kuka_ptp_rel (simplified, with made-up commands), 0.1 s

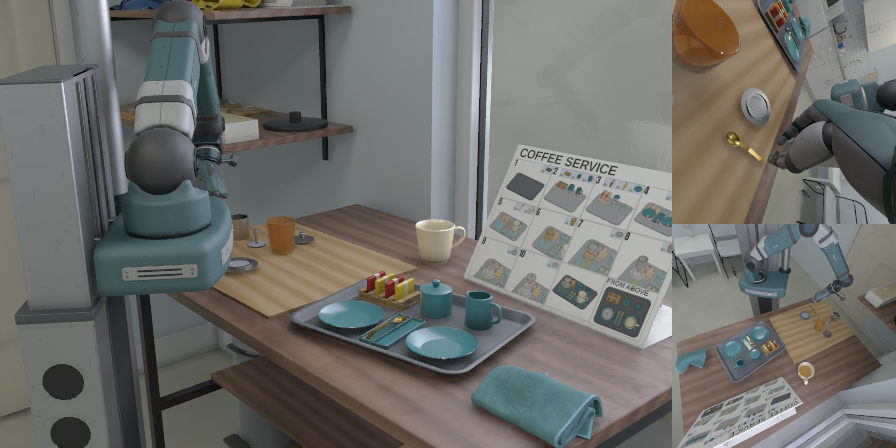R joints -88 48 88 84 146, 71 427 94, -34 -13 -93, 41 -91 -3, 6, tips 15 32 125, 16 62 126, 6 44 74. Torso joints 623. Base. Camera 254 -1223 586, 6 95 -29, 100 -7 -2

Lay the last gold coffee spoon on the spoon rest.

PTP_REL {A1 -0.11, A2 0.50, A3 0.00, A4 -0.52, A5 0.10}
GRIP(6.2)
